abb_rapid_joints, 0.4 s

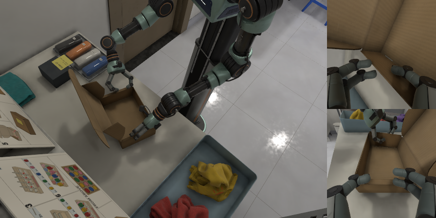R joints 2 -4 65 59 -73 -27, 410 -7 85, 8 86 -51, 99 1 16, 44, tips 0 -31 130, 12 30 131, -12 30 131. L joints -17 -1 89 -4 -27 23, 457 234 65, 71 2 -71, -66 -35 -67, 32, tips 0 28 129, 12 -27 128, -12 -16 127. Torso joints 921. Base. Camera 673 627 1080, -34 -39 -86, -87 48 12
T_ROB_R: MoveAbsJ [2.5,-3.7,64.9,59.4,-73.1,-27.5], vmax, fine, tool0;
T_ROB_R: g_MoveTo 44.1;
T_ROB_R: Set_thumb [0.0,-30.9,130.2];
T_ROB_R: Set_index [11.5,30.1,130.5];
T_ROB_R: Set_middle [-11.5,30.4,130.7];
T_ROB_L: MoveAbsJ [-17.5,-1.3,89.5,-4.1,-27.2,23.3], vmax, fine, tool0;
T_ROB_L: g_MoveTo 32.1;
T_ROB_L: Set_thumb [0.0,27.5,128.6];
T_ROB_L: Set_index [11.5,-26.9,128.3];
T_ROB_L: Set_middle [-11.5,-16.4,126.9];
Set_torso [920.7];
Set_base [0.0,0.0,0.0];

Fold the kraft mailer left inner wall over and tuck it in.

T_ROB_R: MoveAbsJ [3.0,-3.6,62.6,59.7,-72.0,-29.1], vmax, fine, tool0;
T_ROB_R: g_MoveTo 43.6;
T_ROB_R: Set_thumb [0.0,-32.0,131.2];
T_ROB_R: Set_index [11.5,30.2,130.5];
T_ROB_R: Set_middle [-11.5,27.4,130.5];
T_ROB_L: MoveAbsJ [-14.9,-0.7,84.5,-3.5,-26.7,20.7], vmax, fine, tool0;
T_ROB_L: g_MoveTo 36.8;
T_ROB_L: Set_thumb [0.0,27.6,129.3];
T_ROB_L: Set_index [11.5,-26.4,130.7];
T_ROB_L: Set_middle [-11.5,-26.5,130.4];
Set_torso [919.2];
Set_base [0.0,0.1,0.0];
